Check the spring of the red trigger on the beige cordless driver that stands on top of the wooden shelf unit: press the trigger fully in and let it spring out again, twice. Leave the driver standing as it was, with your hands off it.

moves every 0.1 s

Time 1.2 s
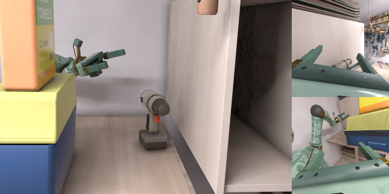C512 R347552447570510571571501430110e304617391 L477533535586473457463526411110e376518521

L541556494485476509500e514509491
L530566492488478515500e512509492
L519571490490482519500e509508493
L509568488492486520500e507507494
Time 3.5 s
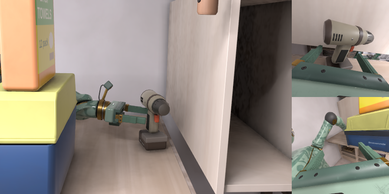C512 R347552447570510571571501430110e304617391 L504577520599508489489500401110e390533509

L524501494500503501500e516519493
L521501495500502501500e514516496
L517500496500502500500e511512500
L512500498500502500500
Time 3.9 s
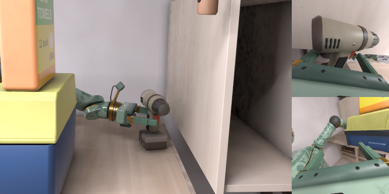C512 R347552448570510571571501430110e304617391 L513577518599509486486500401110e396540507

L506500499
hold
hold
hold
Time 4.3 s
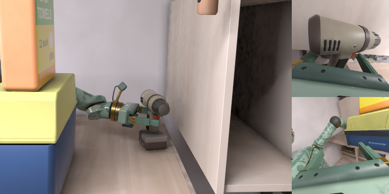C512 R347552448570510571571501430110e304617391 L514577518598509485485500401110e398540508

L501499499
L502499497500501500460e502504497
L502499498500501500460
L500499499500501500460
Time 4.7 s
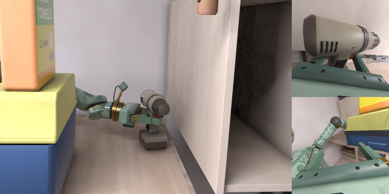C512 R347552448570510571571501430110e304617391 L515577516598509484484500401070e398541507

L499499501500500500460
L499500501500500500490
L500499500500500499490
L500499500500500499490
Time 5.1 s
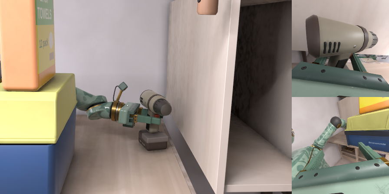C512 R346552448570510571571501430110e304617391 L514577517598509484484501401064e398541507

L500500501500500500490
hold
hold
hold
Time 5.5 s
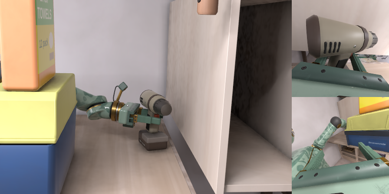C512 R346552447570510571571501430110e304617391 L514577517598509484484501401064e398541507

hold
hold
hold
hold
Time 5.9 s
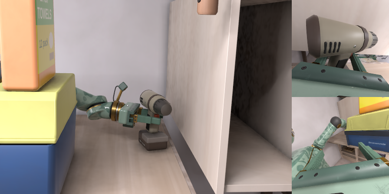C512 R346552447570510571571501430110e304617391 L514577517598509484484501401064e398541507

hold
hold
hold
hold
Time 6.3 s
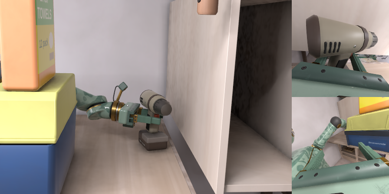C512 R346552447570510571571501430110e304617391 L514577517598509484484501401064e398541507

hold
hold
hold
hold
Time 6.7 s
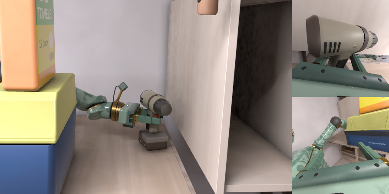C512 R346552447570510571571501430110e304617391 L514577517598509484484501401064e398541507

hold
L500501501499500500526
hold
hold
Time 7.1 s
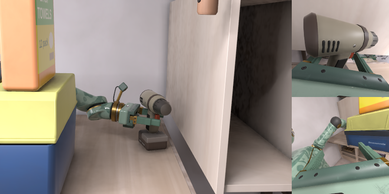C512 R347552447570510571571501430110e304617391 L515577517598509484484500401090e398541507

L500499501500500500500
hold
hold
hold
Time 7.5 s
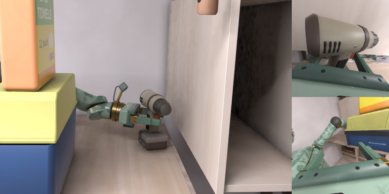C512 R347552448570510571571501430110e304617391 L515577517598509484484500401090e398541507

hold
hold
L499499500
hold
